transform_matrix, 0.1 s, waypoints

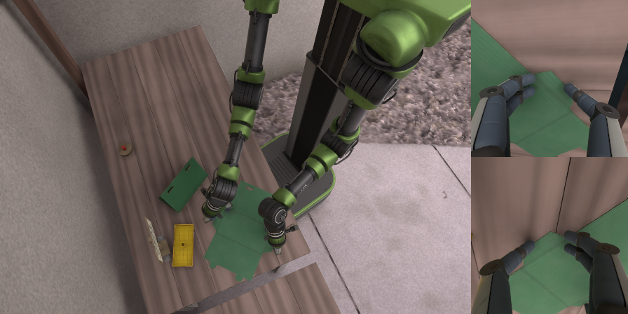R 532 130 871, -14 -1 -99, -99 -4 14, 45, tips 0 -32 146, 12 31 147, -12 31 147. L 419 329 870, -4 -10 -99, 33 94 -11, 45, tips 0 32 145, 12 -30 147, -12 -30 147. Base. Camera 639 476 2194, -20 -35 -91, -82 57 -3
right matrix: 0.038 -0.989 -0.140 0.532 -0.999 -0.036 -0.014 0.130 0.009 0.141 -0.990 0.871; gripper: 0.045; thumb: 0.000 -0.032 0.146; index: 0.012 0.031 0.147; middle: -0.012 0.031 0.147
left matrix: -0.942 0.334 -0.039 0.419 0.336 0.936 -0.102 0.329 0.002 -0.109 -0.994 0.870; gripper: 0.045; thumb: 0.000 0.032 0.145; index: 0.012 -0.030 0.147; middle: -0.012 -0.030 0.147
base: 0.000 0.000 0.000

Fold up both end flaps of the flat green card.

right matrix: 0.168 -0.979 -0.116 0.559 -0.986 -0.167 -0.014 0.130 -0.006 0.117 -0.993 0.870; gripper: 0.047; thumb: 0.000 -0.033 0.146
left matrix: -0.931 0.364 -0.037 0.417 0.366 0.924 -0.108 0.309 -0.005 -0.114 -0.993 0.868; gripper: 0.028; thumb: 0.000 0.024 0.144; index: 0.012 -0.031 0.147; middle: -0.012 -0.031 0.147
